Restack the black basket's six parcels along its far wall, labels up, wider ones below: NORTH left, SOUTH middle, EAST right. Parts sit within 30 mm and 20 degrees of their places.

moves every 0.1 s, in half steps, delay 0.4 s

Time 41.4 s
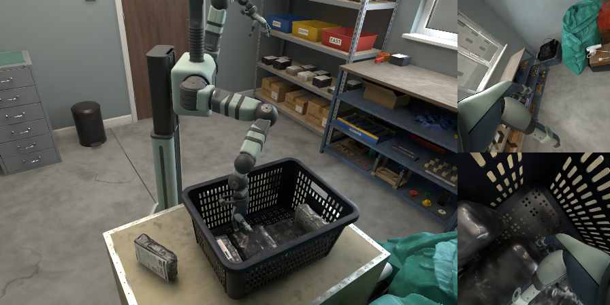C533 R522710439538558428473582551081t511475596i518591603m504592605r489591602e539626508 L545593688500600500400500507081t513510603i518411604m503411605r489410602e492546638

R513434473486500492500i500501500
R518436466486500492500e499472506
R519442460486500492500r500499500e498478502
R522448457486498492500e498482500
R522460455487500494500m500494502
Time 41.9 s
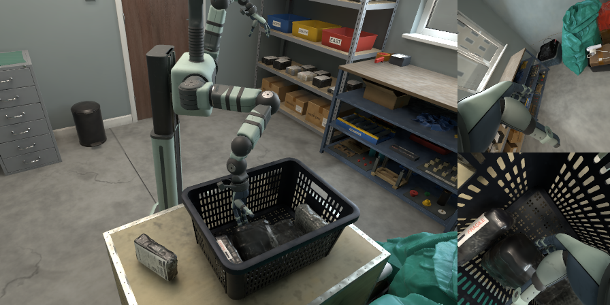C533 R522694438541550424477587544081t511475596i518591603m504593604r489591602e540615511 L545593688500600500400500507081t513510603i518411604m503411605r489410602e492546638

R522472455489500494500m500495502
R521480457
R519488462
R511496473
hold
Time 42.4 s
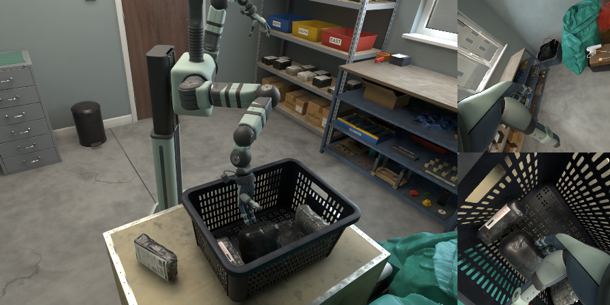C533 R527680429543540419481592536081t511475596i518592603m504594604r489590602e540609511 L544593689500600500400500507081t513510603i518411604m503411605r489410602e492546638

R498498498
hold
hold
hold
hold
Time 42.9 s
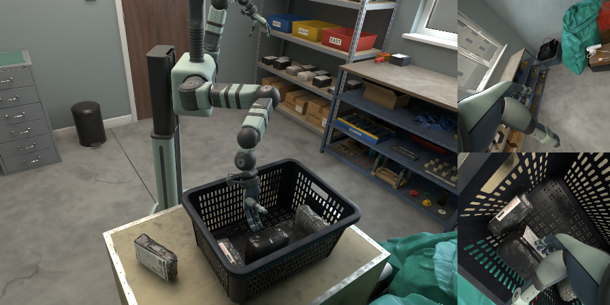C533 R530678422544538419482592534081t511475596i518592603m504589605r489590602e539608508 L545593688500600500400500507081t513510603i518411604m503411605r489410602e492546638

hold
R490482520t502515507i500497501
R483466542500500502500
R490470557505500503500
R507490560509500504500
